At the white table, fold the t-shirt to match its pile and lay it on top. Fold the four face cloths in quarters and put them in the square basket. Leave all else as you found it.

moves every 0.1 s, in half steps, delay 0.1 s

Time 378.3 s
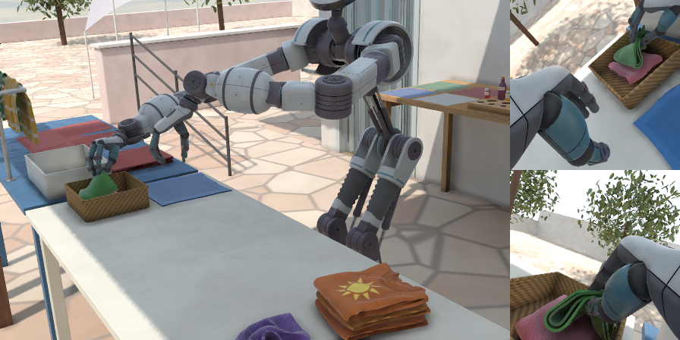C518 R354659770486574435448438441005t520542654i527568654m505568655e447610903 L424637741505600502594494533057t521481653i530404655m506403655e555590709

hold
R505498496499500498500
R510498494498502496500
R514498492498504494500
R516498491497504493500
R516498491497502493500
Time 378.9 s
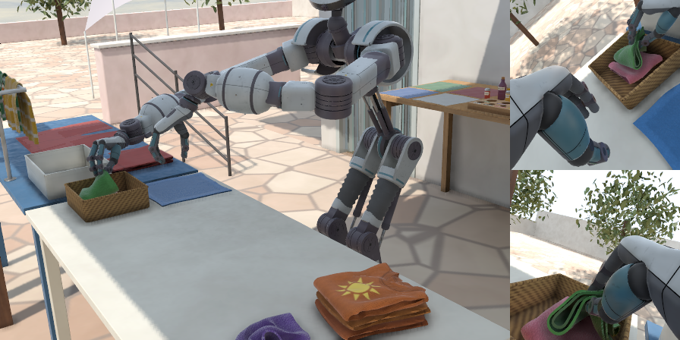C518 R356659768487574434444439444005t520542654i527568654m505568655e447610904 L424637741505600502594495532057t521481653i530404655m506403655e555590709

R518498492497502493500
R517500495497504493500
R518500497497504493500
R522504500500504494500
R522510502502504495500
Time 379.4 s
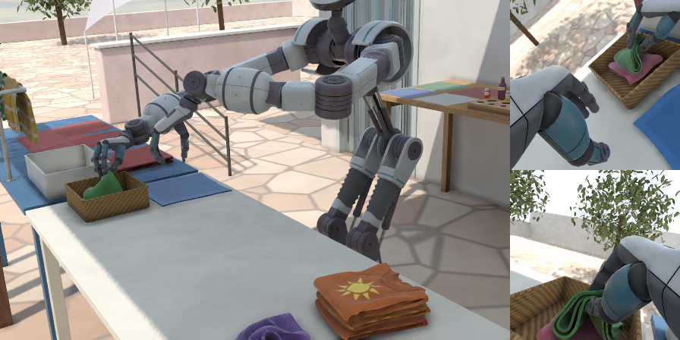C518 R362659767490573432438442447005t519542654i527568654m505568655e447609907 L424637741505600502594494532057t521481653i530404655m506403655e555590709

R518514506506504493500
R510516509508502492500
R502516514511498495500
R497518519514498496500
R495514519516496498500
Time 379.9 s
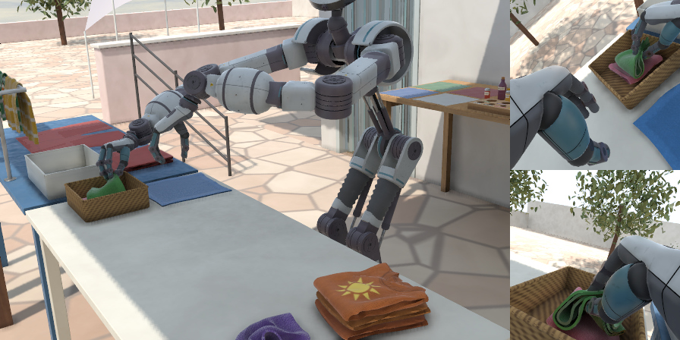C518 R364664770492578438435449444005t519542654i527567654m505568655e445601908 L424637741505600502594494533057t521481653i530404655m506403655e555590709

R495512519517496499500
R494508518517494499500
R494508518518494501500
R495506515517494504500
R496506512517494504500
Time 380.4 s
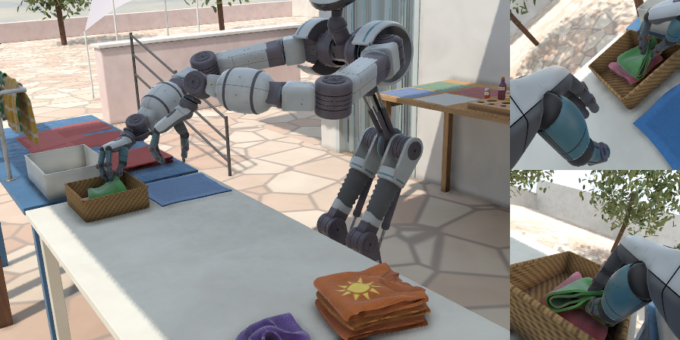C518 R363667776494587451439458433005t520542654i527567654m505567654e442588905 L424637741505600502594494533057t521481653i530404655m506403655e555590709

R498506510517494504500
R497504508514494503500
R498504505512494504500t506540483
R497502503510496504500
R499502503507498501500
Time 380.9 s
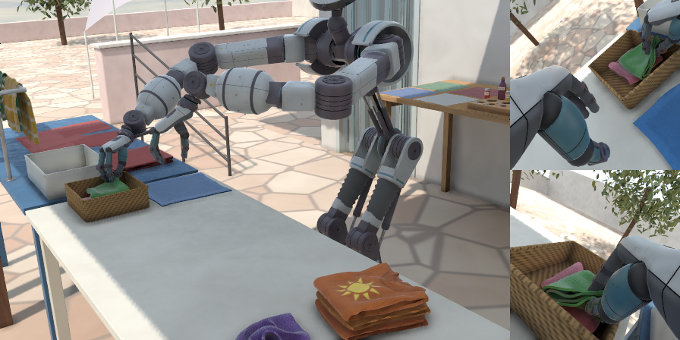C518 R362668778493591460444463426005t520541654i527567654m505567654e442579900 L424637741505600502594494533057t521481653i530404655m506403655e555590709

Ri501477490m501487494
hold
hold
Rm502486494
Rt504541483
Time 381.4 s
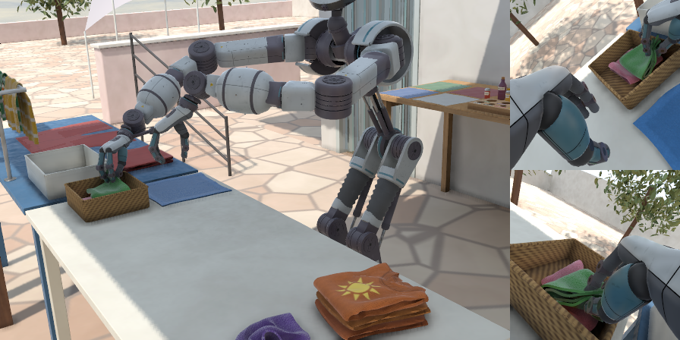C518 R362668778493592461444464426005t522541654i534565654m505567655e441578899 L424637741505600502594495532057t521481653i530404655m506403655e555590709

hold
hold
R502498499506496500500
R502496499511494500500t502531488i495486493m500492495
R502494499513492501500t500509496i497503498m499506498
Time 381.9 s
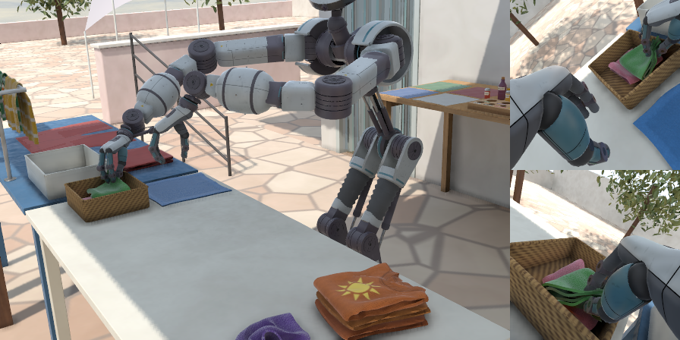C518 R362668778494593464446467423005t522541654i532566654m506568655e441575897 L424637741505600502594495532057t521481653i530404655m506403655e555590709

R502496504515492500500t499491499i499519501m499517500
R499492503518492501500t500487499i499519500m500517500
R500494504518492501500t500486500i499516500m500514500
R503496503518490501500t500493500i499506500m500505500e507468469
R502494506517490504500t500499500i500500501m500501500
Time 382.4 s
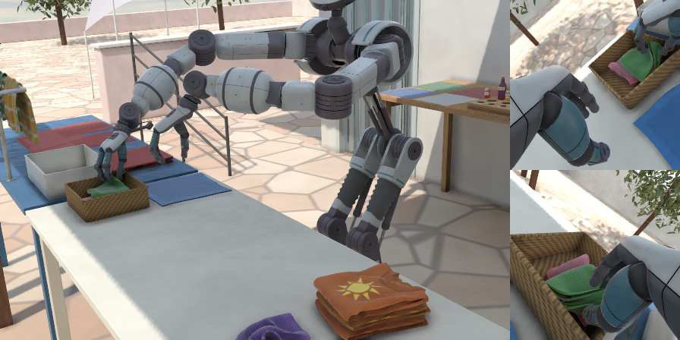C518 R363667780495597478453478415040t521528653i530588654m506588654e442566888 L424637741505600502594494532057t521481653i530404655m506403655e555590709

R502494506515492505500i500498500m500498500
R502494506510494504500
R503500503507496501500
R500500500
hold
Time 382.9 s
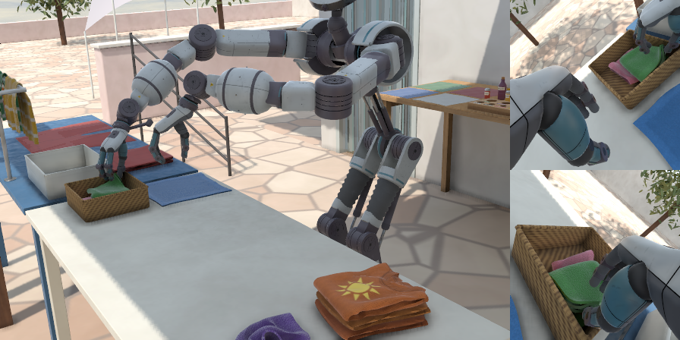C518 R363666781493599486458484411037t521529653i530586654m506586654e443561884 L424637741505600502594495532057t521481653i530404655m506403655e555590709

hold
hold
hold
R504486509502498499500e499494518
R506472519e496486532 L500502500
R506458524500496500500 L501502502
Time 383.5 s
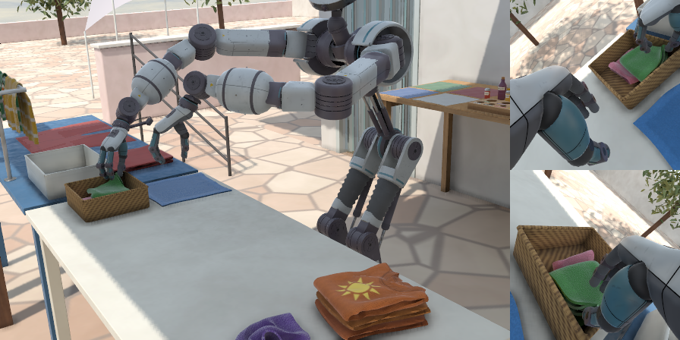C518 R363663783494599487458485410037t521529653i530586654m506586654e443560888 L424638740505600502594494532057t521481653i530404655m506403655e555591709

R513454521498496501500 L502504506
R524458516493498503500 L505506507498498501500
R541472509485498506500 L510508509e507496495
R561480505478498509500 L516508513500498500500
R567482500474500511500 L520508516501496502500
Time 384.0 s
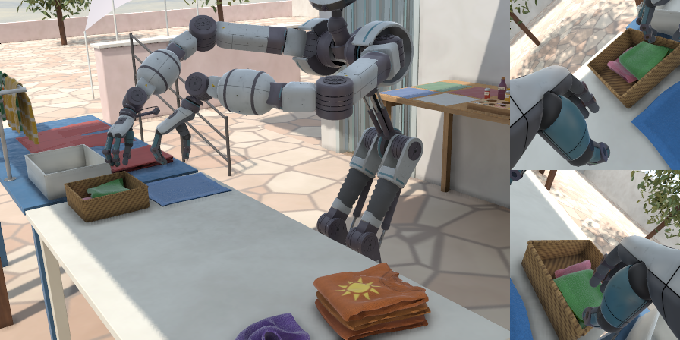C518 R373654786489597477461474411037t521529653i530586654m506586654e443553904 L427639743505600502594495534057t521481653i530404655m506403655e557591708

R547486498483500507500
L503502503
hold
L499504498
R498502501499500498500
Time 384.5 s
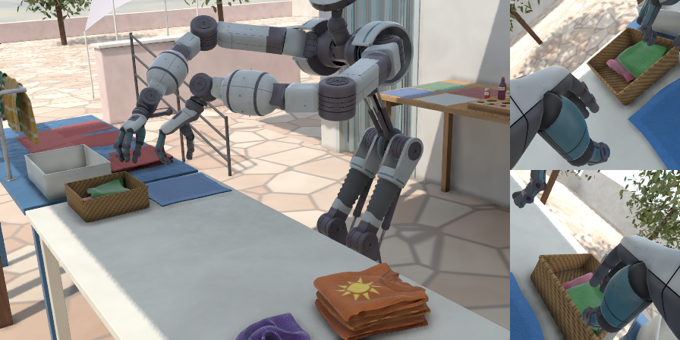C518 R378652785486594470462467414037t521529653i530586654m506586654e443554911 L428640744504600502594496535057t521481653i530404655m506403655e558591708

hold
hold
L501498502
hold
hold
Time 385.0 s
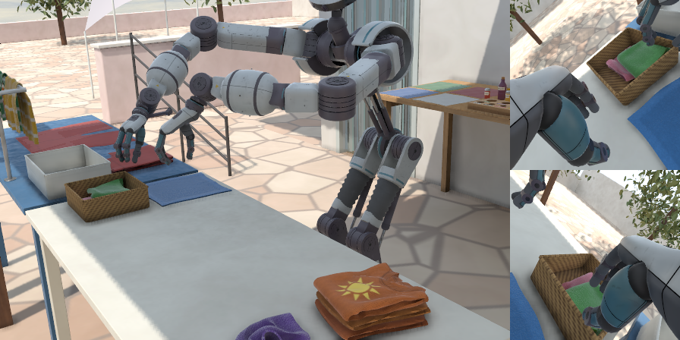C518 R378652785487594469462467414037t521529653i530586654m506586654e443555911 L428640744504600502594496535057t521481653i530404655m506403655e558591708

hold
hold
R530498509494500502500t500503500i500497500m500497500 L511506511498498501500t500496500i500504500m500504500
R559498521493502503500i500498500m500499500 L524514522499496503500t500493500i500507500m500507500
R568504534498508501500t501512498i500492499m500496499 L532522534499494503500t500490500i500510500m500510500
R564506540504516498500t500501500i500499500m500499500 L530524542499492503500t500490500i500505500m500506500
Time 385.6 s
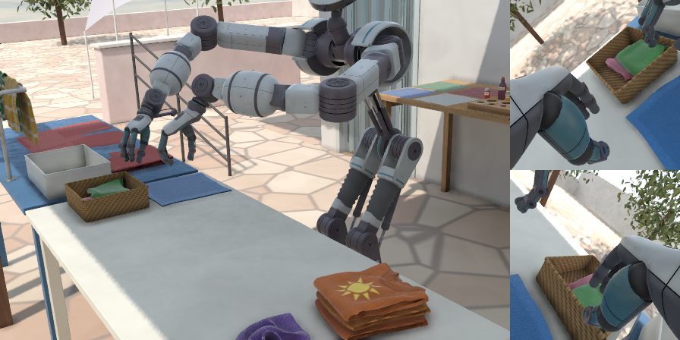C518 R388652790484593467460464416029t521534653i530583654m506584654e445550917 L432643749502600501593497538043t521474653i530411655m506410655e560594707

R555512538507520495500t500505499i500497499m500498499e516428491 L526528541499492503500t500496500i500506500m500506500e503512501
R545516535510522494500t500496501i500502501m500501501e512456502 L522528536498492501500t500496500
R541518537512524493500t500497501e508478514 L520530537500494500500t501494498i500506499m500503499
R544520544511526491500e507486517 L519532546501494502500t500499500i500501500m500501500
R548522547513526490500e506488515 L522536547498492501500
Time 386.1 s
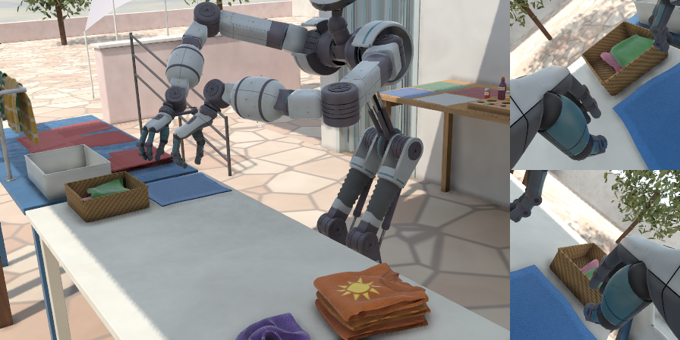C518 R400656800483596477443471423029t521534653i530583655m506584655e448541920 L438650758500600501590499544028t522465653i530418654m506417654e560598708

R547520545513524490500e506484510 L521532541498492501500
R539518542512524488500e505490511 L520530537500494500500
R532522541512524488500e501506519 L516532534500496500500t500499500
R527522539511522489500e499520524 L511530532498496501500t500499500
R524522538510520487500e499522524 L510530530500496500500
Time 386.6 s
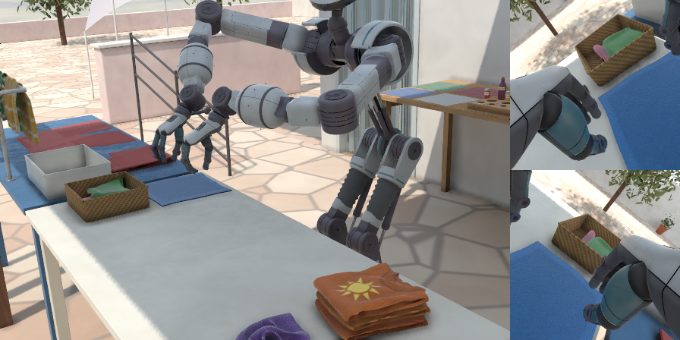C518 R412662814490599492423487438030t521533653i530583655m506584655e448542926 L443659770499600499587501549030t521467654i530417655m506417655e558604711

R519518535510518487500e500520520 L509524527500496500500
R517516530509516490500e499524518 L508520520500496500500
R513514525507514491500e499526518 L507518517
hold
R501502502 L499502503
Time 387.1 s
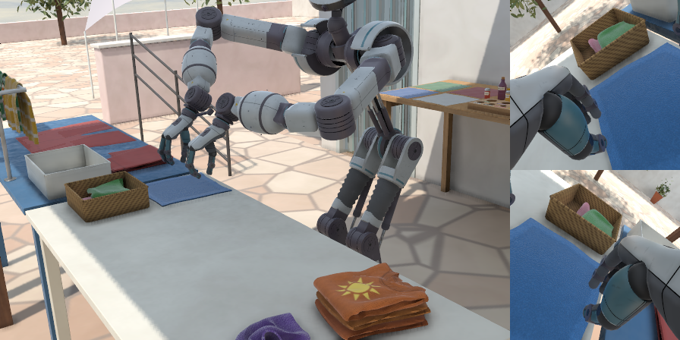C518 R416666821499600499415498448030t521533653i530583655m506584655e448547932 L445664775499600499586501552030t521467654i530417655m506417655e556607713

hold
R500500500
hold
hold
L499500498
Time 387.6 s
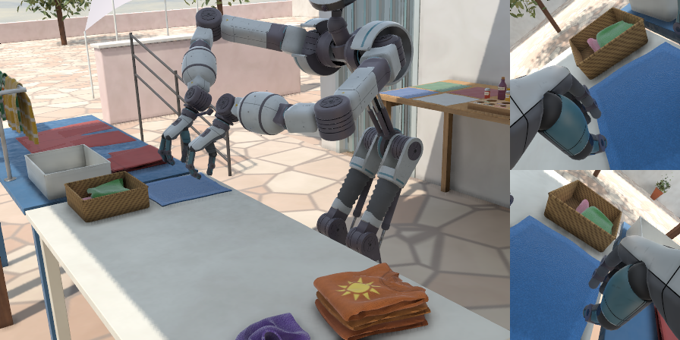C518 R416666821499600499415498448030t521533653i530583655m506584655e448547932 L445664775499600499586501552030t521467654i530417655m506417655e556607713

L499502498
hold
hold
hold
R500514500e497522508 L500514500
R498528501e494548516 L499528503
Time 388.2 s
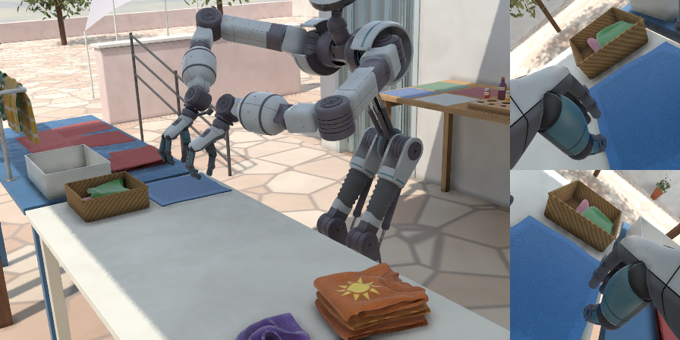C518 R416667821498600499415498448030t521533653i530583655m506584655e448549932 L445665775499600499586501552030t521467654i530417655m506417655e557608713

R497542503e494560516 L497540503e500512504
R497544503e495560513 L497544503e501522508
R499546503e496562512 L501546502e505526507
R500546500e497560514 L503546501
R500540500e499558509 L499536498
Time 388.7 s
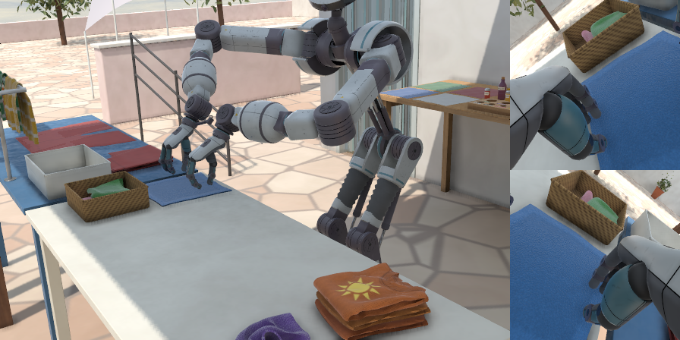C518 R416679822499600499415499448030t521533653i530583655m506584655e446565935 L444677775499600499586501552030t521467654i530417655m506417655e557613715

R500532500e502550514 L500532500
R500516500e502532510 L498516501
L503510501
R500508500m500499500
Lt500501500
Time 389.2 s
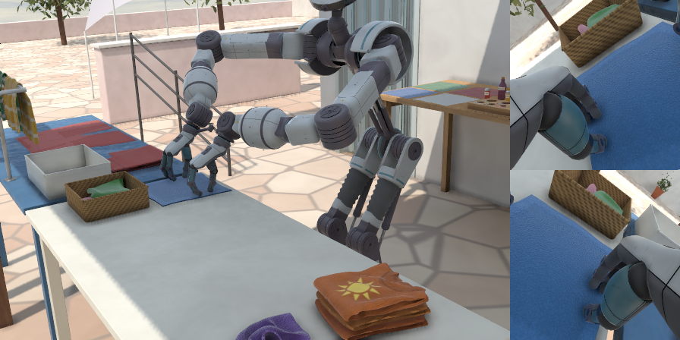C518 R416682822498600499415498448029t521534653i530583655m506584655e447572937 L444680775499600499586501552029t521466653i530417655m506417655e557615715

Rt500499500
Rt500499500
R502506499 Lt500502500
R508506492i500501499 L508506492
R515506485 L515506485500498500500
R521506478 L523506477
R525506472500498500500t502498501 L527506471m500500499
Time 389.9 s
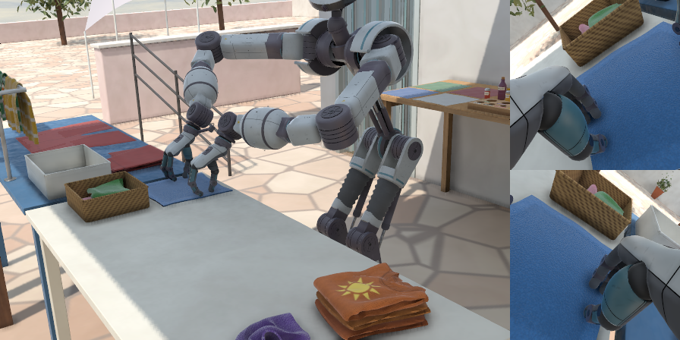C518 R418683819498600499415498448029t520534653i530583654m506583654e446573935 L447681773498600499585502552030t522467653i530417655m506417655e560615714

R529506471i500500501m500501500e493502473 L531506470
R532506472e493500473 L533506471
R535506470500498500500t503498500e493504473 L535506470499498498500
R538506471e493506473 L538506471m500500501
R538508471e493506473 L539506473500498500500
